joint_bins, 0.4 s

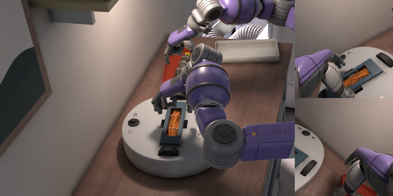R joints 128 43 -74 91 -110 78 -143, 638 -161 156, 0 0 -100, 98 19 0, 53, tips 15 0 124, 15 93 125, 6 43 74, -10 40 66. L joints 127 31 -77 103 58 -97 78, 586 70 135, 1 -1 -100, -98 -19 0, 75, tips 15 -2 124, 24 -92 126, 6 -92 126, -10 -40 63. Torso joints 286. Base. Camera 152 1186 1064, 34 -73 -59, -93 -35 -11

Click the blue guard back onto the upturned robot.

128 128 128 127 128 128 128 141 128 128 128 128 128 128 128 128 128 128 128 128 144 125 135 130 144 112 130 220 128 129 128 128 128 128 128 128 128 128 128 129 129 128 128 128
